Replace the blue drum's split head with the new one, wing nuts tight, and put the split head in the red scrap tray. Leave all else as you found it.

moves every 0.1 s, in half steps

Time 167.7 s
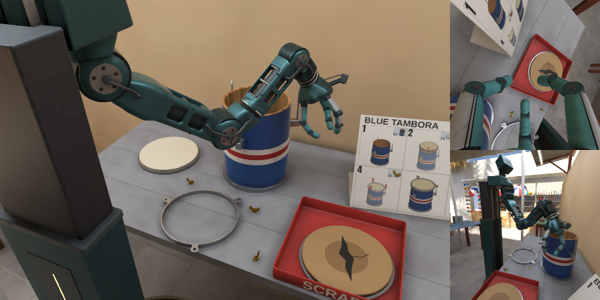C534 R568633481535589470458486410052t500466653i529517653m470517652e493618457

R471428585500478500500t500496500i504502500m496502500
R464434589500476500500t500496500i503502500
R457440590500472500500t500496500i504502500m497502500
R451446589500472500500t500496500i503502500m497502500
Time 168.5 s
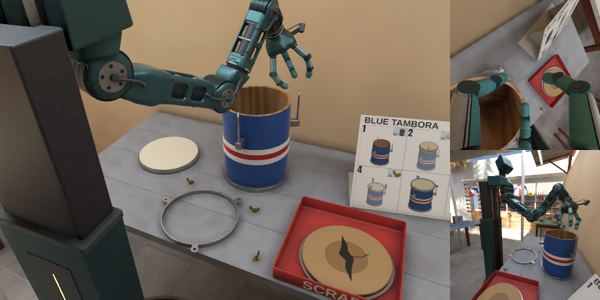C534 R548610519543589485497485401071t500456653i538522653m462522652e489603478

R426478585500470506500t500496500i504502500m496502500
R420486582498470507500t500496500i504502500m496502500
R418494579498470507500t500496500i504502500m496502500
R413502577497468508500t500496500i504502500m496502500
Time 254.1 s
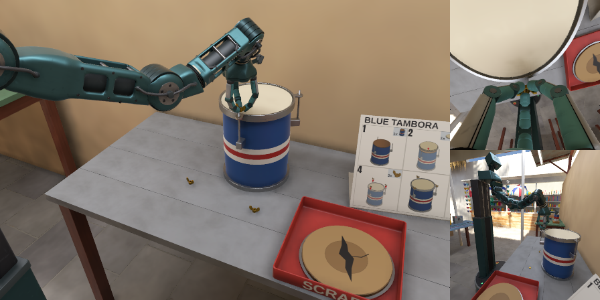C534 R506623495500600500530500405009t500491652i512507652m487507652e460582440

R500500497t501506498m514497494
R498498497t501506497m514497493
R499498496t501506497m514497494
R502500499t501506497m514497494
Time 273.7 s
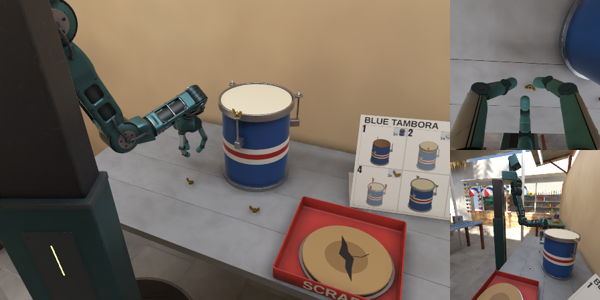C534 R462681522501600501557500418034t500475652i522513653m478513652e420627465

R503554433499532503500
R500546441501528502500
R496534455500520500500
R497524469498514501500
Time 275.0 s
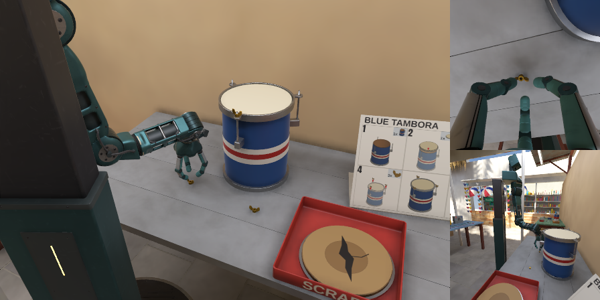C534 R461693508500600500537500407034t500475652i522513653m478513652e412630456

R491528510503494501500
R491540510503494501500
R493542505500496500500
R496534501
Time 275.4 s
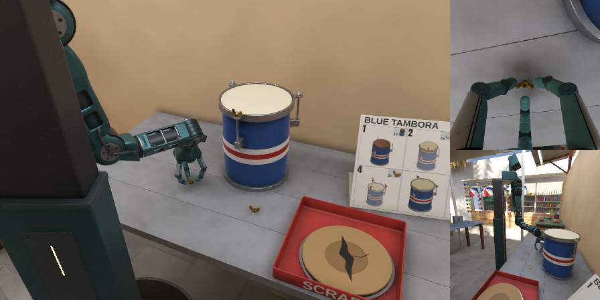C534 R460701509500600500540500408034t500475652i522513653m478513652e413630457

R498520501
R500510500
hold
hold
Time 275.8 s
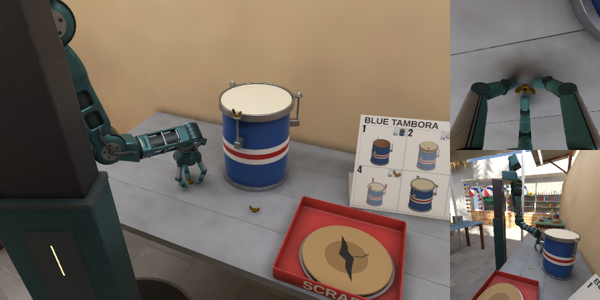C534 R460703509500600500540500408034t500475652i522513652m478513652e414630457

Rt500503500i498499500m502499500
Rt500505500i496498500m503498500
Rt500505500
Rt500505500i496498500m504498500
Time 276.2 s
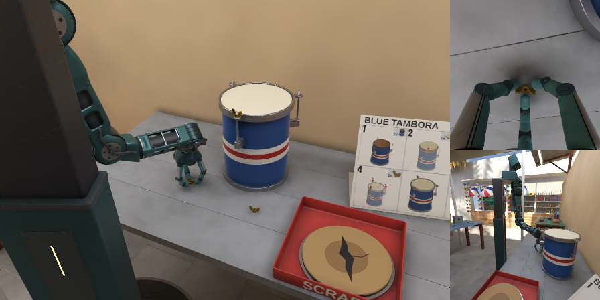C534 R460703509500600501540500408027t500479652i519511652m481511652e414630457

Rt500505500i496498500
Rt500505500i496498500m504498500
Rt500505500i496498500m504498500
Rt500505500i496498500
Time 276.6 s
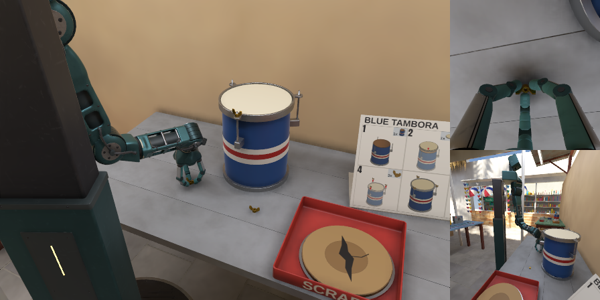C534 R460703509500600501540501408016t500485653i515508652m485509652e414630457

Rt500505500i496498500m504498500
Rt500505500i496498500m504498500
Rt500505500i496498500m499500500
Rt500500499i495497500
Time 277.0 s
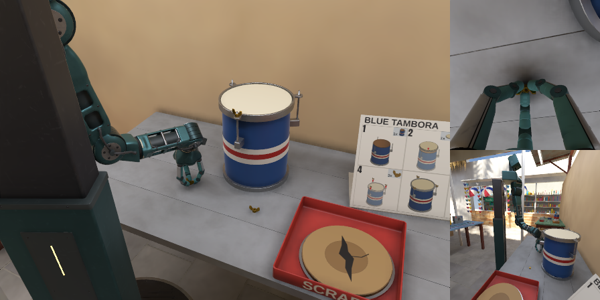C534 R460703509500600501540501408011t500489653i512507653m485508653e414630457

Rt500503498i497498498m504498498
Rt500506497i494496496m510494496
Rt500509496i491495494m514492493
Ri490494494
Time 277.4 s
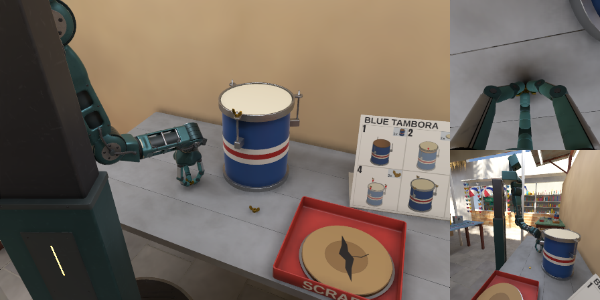C534 R460703509500600500540500408009t500490652i511506652m486508652e414630457

Rt500508496m512493494
hold
hold
R498488501i490495494
R498470501
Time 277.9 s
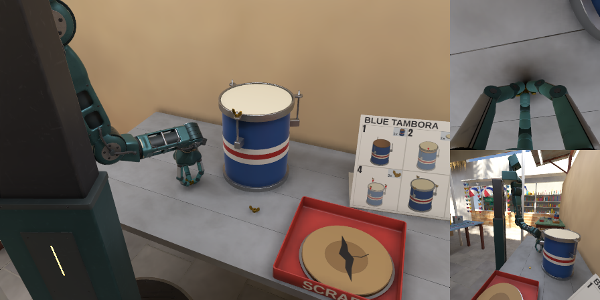C534 R460702509500600500540500408008t500491652i510506652m486508652e413630457

R501446502500498500500
R503428508i490496495
R510416528499496498500i490496495
R515410548501492496500i490496495
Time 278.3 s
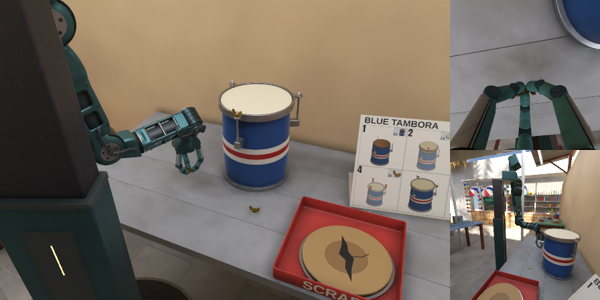C534 R460691510500600500541500409008t500491652i510506652m486508653e414630458

R517408558499490496500i490496495
R517410558499492496500i490496495m513492493
R518410560499494496500i490497495
R516410560499496496500i490497495
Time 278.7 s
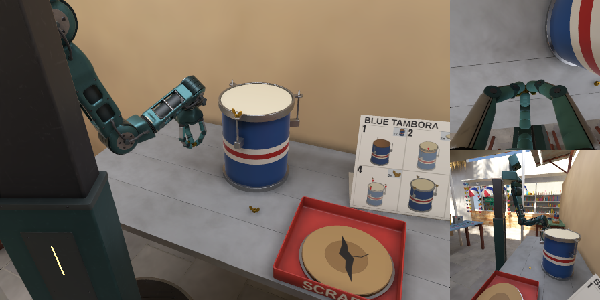C534 R464669524504600500547498412008t500491652i510506652m486508652e422627467

R516412562i490497495
R519414563499498498500i490497495
R524414566497500499500i490497495
R528416564498502501500i490497495
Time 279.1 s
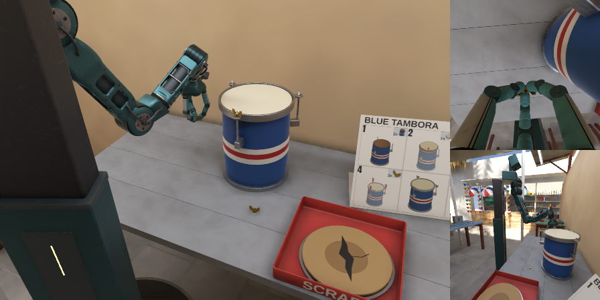C534 R468650538506600498548496412008t500491652i510506652m486508652e432619480

R532418565499502503500i490497495
R537418561501504504500i490497495
R545418558501506504500i490498495
R553420551501506504500t499507497i490498496
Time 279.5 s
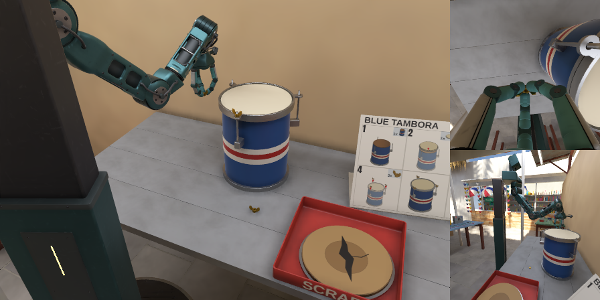C534 R475634549504600498546497411008t500491652i510506652m486508652e443606494

R565424542501506504500t499507497i490498496
R575432530502506506500t499507497i490498496
R578448510503506503500t499507497i489498495m513492493
R573466495504506501500t499507497i489498495
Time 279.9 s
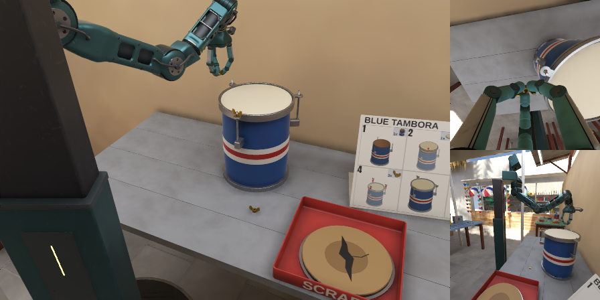C534 R489619558500600498542499409008t500491652i511506652m486508652e456588501

R559482487t499507496i489498495
R541492485502502499500t499507496i489498495
R521498492t499507496i489498495
R506500498t499507497i489498495
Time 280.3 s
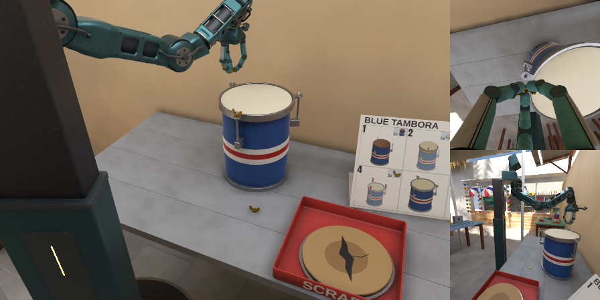C534 R501615555500600500540500408008t500491652i511506652m486508652e461582499

Rt499506497i489498495
Rt499506497i489498495
Rt499507497i489498495
Rt499507497i489498495
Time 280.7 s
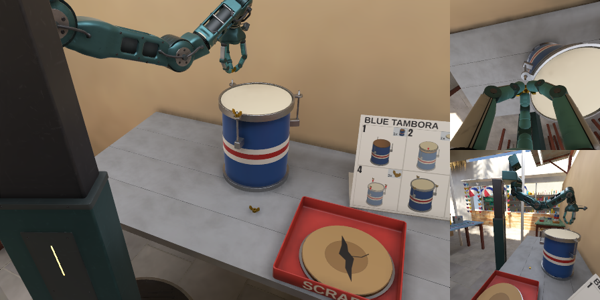C534 R501615555500600500540500408008t500491652i511506652m487508652e461582499

Rt499507497i489498495
Rt499507496i489498495
Rt499507496i489498495
Rt499506496i489499495
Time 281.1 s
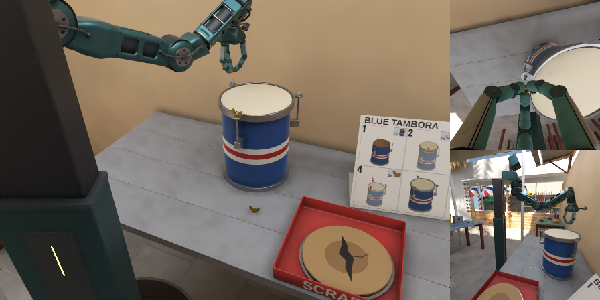C534 R501615555500600500540500408008t500491652i511506652m487508652e461582499

Rt499506497i489499495
R500504500t499506497i489499495
R499522504t499506497i490499495
R500540506t499506497i490499496
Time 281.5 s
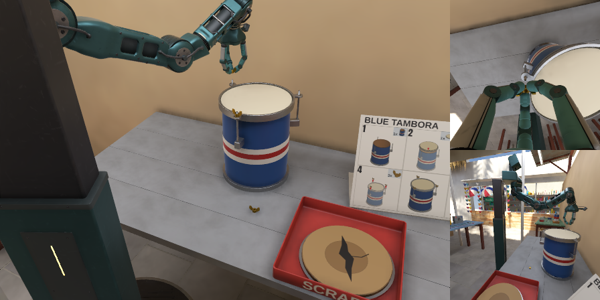C534 R501616555500600500540500408008t500490652i511506652m487508652e461583499

R499532504t499506497i490499496
Rt499506497i490499496
Rt499506497i489499495
Rt499506497i489499495
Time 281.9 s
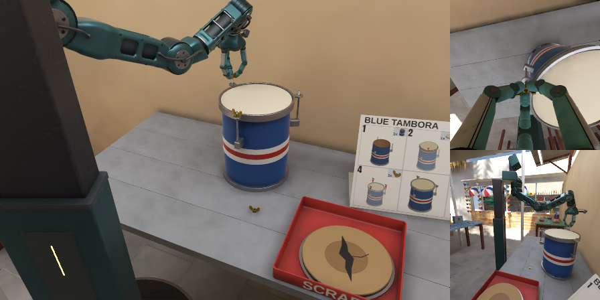C534 R501621556500600500540500408009t500490652i511506652m487508652e460584499

Rt499506497i489499495
R500500500t499506497i489499495
R500502500t499506497i489499495
R500504500t499506497i489499495
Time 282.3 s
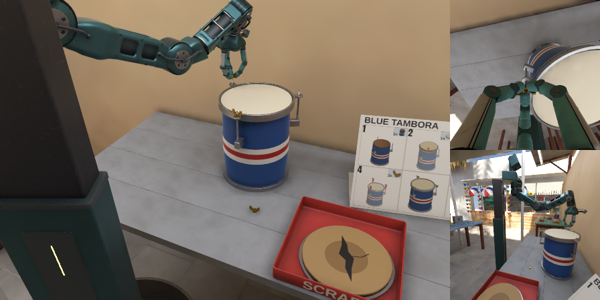C534 R501622556500600500540500408008t500490652i511506652m487508652e460584499

R500504500t499506497i490499495
R500504500t499506497i490499495
Rt499506497i490500495
R500502500t499506497i489499496
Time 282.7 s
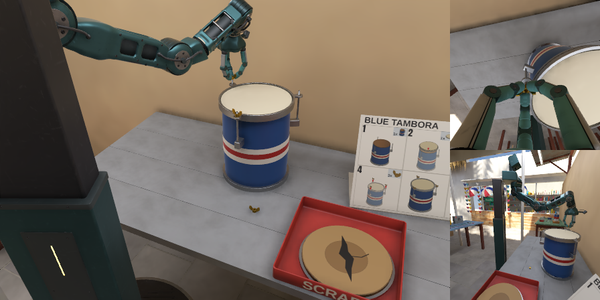C534 R501622556500600500540500408009t500490652i511506651m487508652e460584499

R500502500t499506497i490499496m513492492
R500504500t499506497i490499496
Rt499506497i489499495
R500502500t499506497i489499496
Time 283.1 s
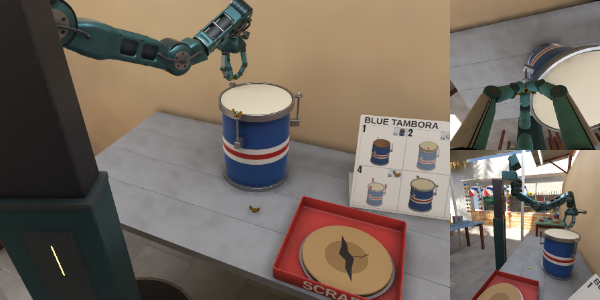C534 R501623556500600500540500408008t500490652i511506652m487508652e460585499

R500502500t499506497i489499496
R500504500t499506497i489499496
R500504500t499506497i489499495
R500506500t499506497i489499495
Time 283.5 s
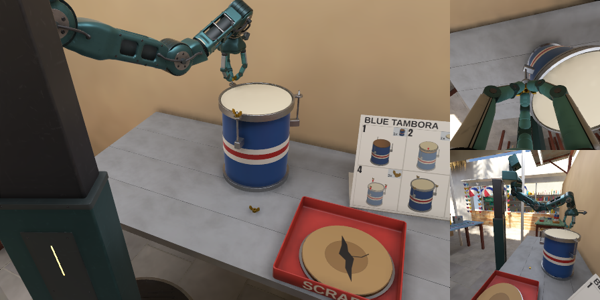C534 R501624556500600500540500408008t500490652i511506652m487507652e460585499

R500506500t499505498i490499496m511493494
R500506500t499504498i492500497m510494495
R500504500t499504498i492500497
Rt499504498i492500497
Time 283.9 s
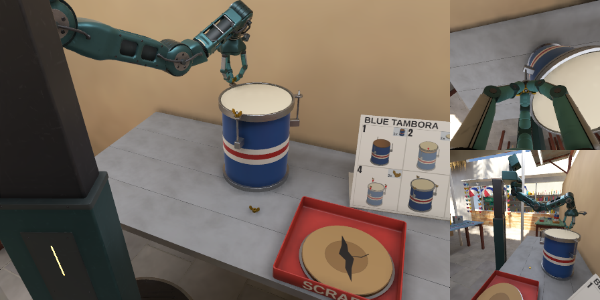C534 R501625556500600500540500408009t500490652i511506652m487508652e460585499

Rt499504498i492500497m511494494
Rt499504498i492500497
Rt499504498i492500497
R500502500t499504498i492500497
R500504500t499504498i492500497
Rt499504498i492500497
Rt499504498i492499497
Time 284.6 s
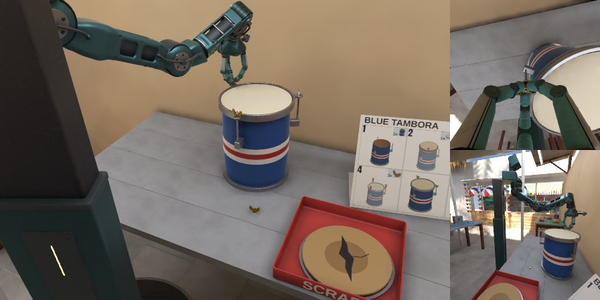C534 R501626556500600500540500408009t500490652i511506652m487508652e460585498

Rt500502499i496500498m506497497
Rt500499500i499500500m501500500
Ri501500500m499500500
R500500500t500498500i502501500m499501500
Rt500498500i502501500m499501500
Rt500497500i503502500m498501500
Rt500490500i507504500m493504499
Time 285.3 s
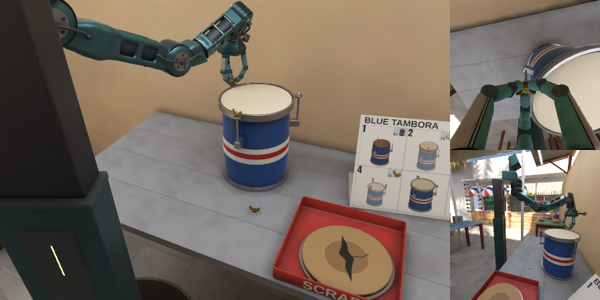C534 R501626556500600500540500408016t500486652i514508653m484509653e460585498

Rt500486500i511506500m490506499
Rt500488500i509505500m492505500
Rm497502500
hold
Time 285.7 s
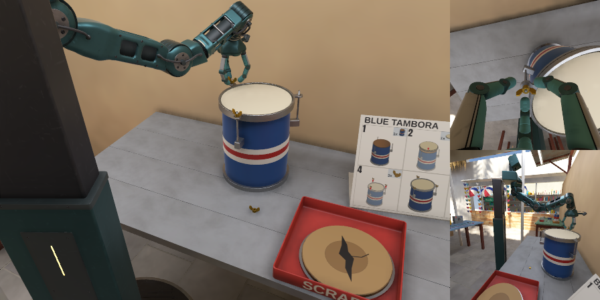C534 R501626556500600500540500408038t500473652i523513652m476514652e460585498

hold
R499498498500494500500
R499494496500480500500
R492492507500478500500
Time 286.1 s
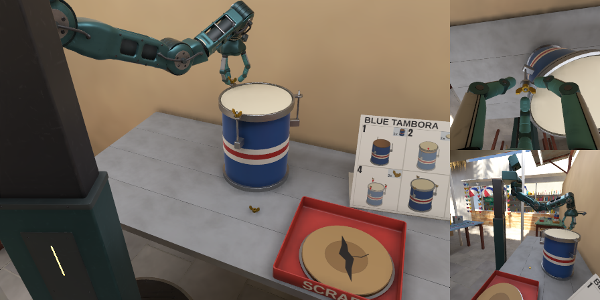C534 R501625556500600500548500412039t500472652i524514653m476514652e460584499

R481494530500488500500
R477498513
R487500454
R509500437
